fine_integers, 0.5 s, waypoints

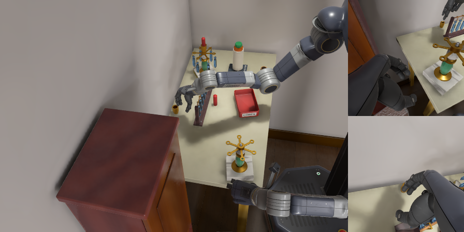R 666 -222 117, 21 14 -97, 53 -85 0, 43, tips 14 18 124, 23 76 125, 7 76 125, -10 40 66, -21 39 60. L 473 242 142, -20 -50 -85, -92 38 -1, 43, tips 15 -18 124, 24 -76 125, 6 -76 125, -10 -40 66, -22 -39 60. Base. Camera 645 855 1215, 5 -68 -73, -99 5 -11
66621,-22212,11731,-29270,-8444,-3660,4260,1446,1836,12411,2345,7585,12490,665,7608,12537,-985,4035,6553,-2146,3885,5963,47318,24161,14206,14653,-21998,4337,4324,1519,-1764,12439,2385,-7590,12539,611,-7586,12527,-991,-4038,6586,-2173,-3860,5980,0,0,0

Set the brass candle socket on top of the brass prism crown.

69743,-30188,6353,-30794,-1984,-4869,4235,1459,1813,12412,2342,7590,12488,662,7613,12533,-989,4027,6544,-2075,3899,5897,47321,24139,14210,14654,-22000,4331,4323,1447,-1690,12441,2382,-7595,12537,605,-7563,12517,-997,-4041,6600,-2152,-3860,5985,7,3,1
